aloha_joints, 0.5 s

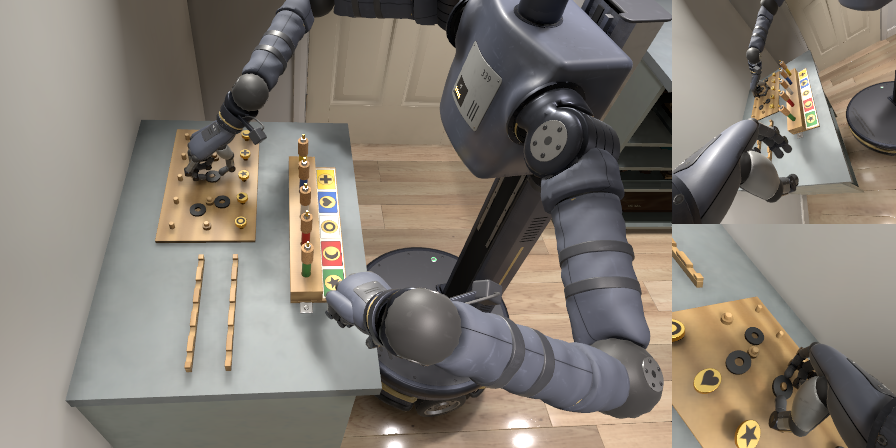R joints 76 36 -95 92 45 -54 60, 615 -121 6, 0 0 -100, 98 20 0, 16, tips 17 24 107, 17 67 108, 6 44 74, -10 40 66, -22 39 60. L joints 25 71 -1 102 110 -98 -54, 415 390 204, 0 0 -100, -21 98 0, 31, tips 15 -24 124, 24 -70 125, 6 -70 125, -10 -40 66, -21 -39 60. Torso joints 674. Base. Camera 571 695 829, -19 -61 -77, -98 21 8
[0.439, 1.244, -0.011, 1.779, 1.925, -1.719, -0.945, 0.32, 0.015, -0.024, 0.124, 0.024, -0.070, 0.125, 0.006, -0.070, 0.125, -0.010, -0.040, 0.066, -0.021, -0.039, 0.060, 1.321, 0.627, -1.660, 1.606, 0.790, -0.948, 1.049, 0.17, 0.017, 0.024, 0.107, 0.017, 0.067, 0.108, 0.006, 0.044, 0.074, -0.010, 0.040, 0.066, -0.022, 0.039, 0.060, 0.674, 0.000, 0.000, 0.000]

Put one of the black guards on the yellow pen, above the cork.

[0.438, 1.244, -0.010, 1.779, 1.925, -1.718, -0.945, 0.32, 0.016, -0.024, 0.124, 0.024, -0.069, 0.125, 0.006, -0.070, 0.125, -0.010, -0.040, 0.065, -0.021, -0.039, 0.059, 1.325, 0.629, -1.658, 1.613, 0.796, -0.955, 1.048, 0.00, 0.017, 0.027, 0.105, 0.018, 0.061, 0.106, 0.006, 0.044, 0.071, -0.010, 0.040, 0.063, -0.021, 0.039, 0.057, 0.674, 0.000, 0.000, 0.000]
